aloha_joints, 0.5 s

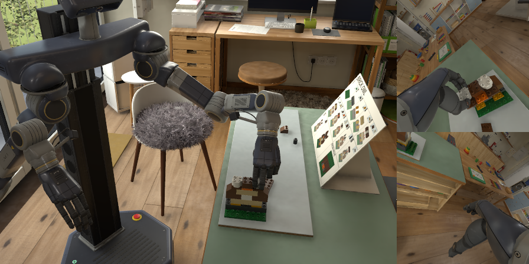R joints 99 47 -62 135 60 -100 11, 334 -329 895, 0 0 -100, 100 1 0, 96, tips 15 -12 123, 21 106 124, 4 106 125, -13 107 122, -28 104 102. L joints 18 66 -39 59 62 -85 -37, 631 110 887, 0 0 -100, -52 85 0, 24, tips 15 -26 124, 24 -65 125, 6 -65 124, -10 -43 56, -22 -42 50. Torso joints 473. Base. Camera 1083 -692 1601, -56 65 -51, 76 65 0
[0.321, 1.159, -0.675, 1.029, 1.080, -1.480, -0.646, 0.25, 0.015, -0.026, 0.124, 0.024, -0.065, 0.125, 0.006, -0.065, 0.124, -0.010, -0.043, 0.056, -0.022, -0.042, 0.050, 1.726, 0.816, -1.087, 2.352, 1.042, -1.747, 0.184, 1.00, 0.015, -0.012, 0.123, 0.021, 0.106, 0.124, 0.004, 0.106, 0.125, -0.013, 0.107, 0.122, -0.028, 0.104, 0.102, 0.473, 0.000, 0.000, 0.000]

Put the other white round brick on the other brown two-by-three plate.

[0.319, 1.144, -0.678, 1.018, 1.074, -1.466, -0.659, 0.10, 0.017, -0.047, 0.118, 0.022, -0.054, 0.122, 0.006, -0.056, 0.121, -0.011, -0.043, 0.055, -0.022, -0.042, 0.051, 1.718, 0.820, -1.087, 2.347, 1.040, -1.747, 0.189, 1.00, 0.015, -0.012, 0.123, 0.021, 0.106, 0.124, 0.004, 0.106, 0.125, -0.013, 0.107, 0.122, -0.028, 0.104, 0.102, 0.472, 0.000, 0.000, 0.000]
